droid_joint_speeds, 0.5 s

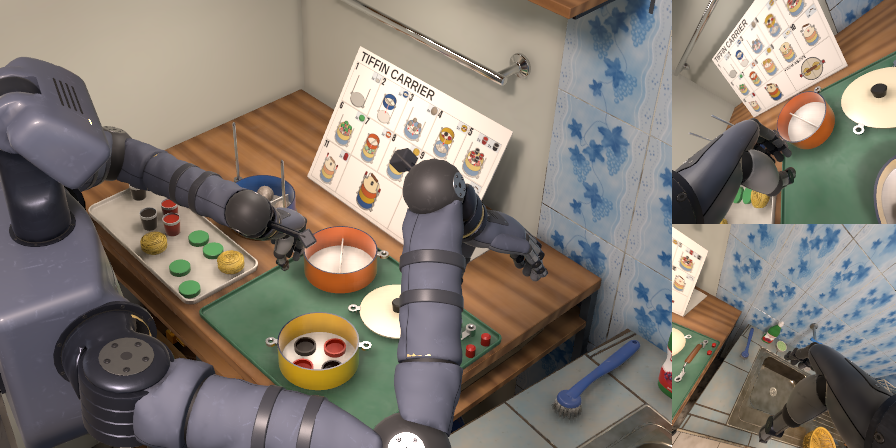R joints 84 46 -53 104 -117 99 -134, 569 -228 392, 0 0 -100, 100 0 0, 96, tips 15 -12 123, 21 106 124, 4 106 125, -13 107 122, -28 104 102. L joints 49 48 -70 119 21 -102 93, 492 246 98, 1 10 -100, -83 -55 -7, 15, tips 15 -32 124, 21 -62 125, 4 -63 125, -12 -63 122, -28 -65 110. Torso joints 711. Base. Camera -93 -1064 1332, 36 69 -63, 88 -47 -1

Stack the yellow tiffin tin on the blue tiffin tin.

[0.00, 0.00, 0.00, 0.00, 0.00, 0.00, 0.00, 0.00, 0.000, 0.000, 0.000, 0.000, 0.000, 0.000, 0.000, 0.000, 0.000, 0.000, 0.000, 0.000, 0.000, 0.000, 0.000, 0.34, -0.61, -0.36, -0.40, 0.36, -0.42, 0.95, 0.92, 0.000, -0.008, -0.002, 0.000, 0.006, -0.002, 0.000, 0.005, -0.001, 0.000, 0.000, 0.000, 0.000, 0.000, 0.000, -0.001, 0.000, 0.000, 0.000]
